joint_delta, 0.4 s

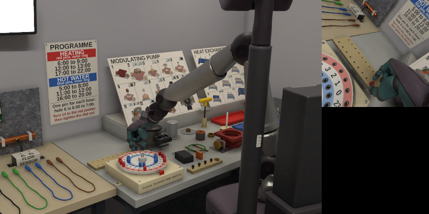R joints -50 15 -16 111 17 19 -17, 442 302 31, 0 0 -100, 78 62 0, 7, tips 15 31 124, 15 62 125, 7 44 74, -10 40 66, -21 39 59. Torso joints 533. Base. Camera -823 703 585, 89 -35 -28, -36 -93 1

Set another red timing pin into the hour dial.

R496504497501498496507499t500500500i500500500m500500500r500500500l500500500
